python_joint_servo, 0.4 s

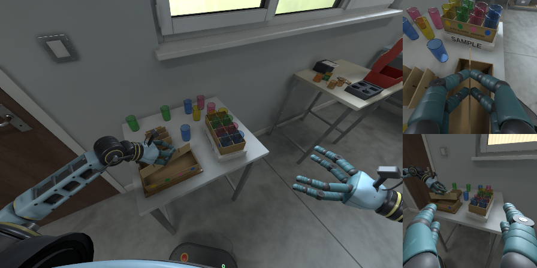R joints -25 18 40 135 -78 79 -144, 370 -248 264, 57 79 -22, 81 -58 -2, 112, tips 19 -66 131, 19 66 131, -19 66 131, -19 -66 131. L joints -14 56 -3 131 -120 51 -100, 439 194 136, 53 -50 -68, -69 -73 1, 0, tips 19 7 131, 19 -7 131, -19 -8 131, -19 8 131. Torso joints 750. Base. Camera 129 13 628, 65 11 -75, 16 -99 0
right.servo_j([-0.428, 0.316, 0.699, 2.354, -1.359, 1.382, -2.507])
right.gripper.move(0.112)
right.move_thumb(0.019, -0.066, 0.131)
right.move_index(0.019, 0.066, 0.131)
right.move_middle(-0.019, 0.066, 0.131)
right.move_ring(-0.019, -0.066, 0.131)
left.servo_j([-0.249, 0.977, -0.059, 2.291, -2.088, 0.894, -1.748])
left.gripper.move(0.000)
left.move_thumb(0.019, 0.007, 0.131)
left.move_index(0.019, -0.007, 0.131)
left.move_middle(-0.019, -0.008, 0.131)
left.move_ring(-0.019, 0.008, 0.131)
torso.move(0.750)
base.move(0.000, 0.000, 0.000)

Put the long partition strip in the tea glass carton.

left.servo_j([-0.242, 0.964, -0.127, 2.208, -2.060, 0.831, -1.861])
left.move_thumb(0.019, 0.005, 0.130)
left.move_index(0.019, -0.003, 0.130)
left.move_middle(-0.019, -0.004, 0.129)
left.move_ring(-0.019, 0.003, 0.129)
